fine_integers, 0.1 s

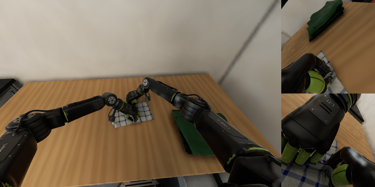R 565 4 815, 0 2 -100, 3 100 2, 0, tips 16 47 120, 21 60 125, 4 58 124, -12 54 122, -27 56 110. L 456 9 816, 0 -1 -100, 2 100 -1, 0, tips 16 -46 121, 21 -60 125, 4 -59 124, -13 -56 122, -28 -57 109. Base. Head -6 46. Camera 103 -7 1418, 69 -7 -72, -10 -100 0
56525,426,81467,420,31393,350,0,1646,4661,12041,2125,5954,12504,438,5753,12421,-1242,5369,12168,-2733,5625,10952,45610,920,81559,-355,-31395,212,0,1608,-4595,12112,2058,-6021,12525,389,-5852,12435,-1283,-5610,12222,-2792,-5735,10941,0,0,0,-992,8003

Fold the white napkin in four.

56540,402,81318,420,31397,329,0,1822,6556,11145,2050,4433,11921,411,5182,12153,-1242,5341,12167,-2731,5520,10952,45586,941,81269,-363,-31382,182,22,1831,-6508,11166,1989,-4330,11901,420,-5173,12127,-1282,-5435,12122,-2786,-5640,10941,-1,0,0,-968,8003
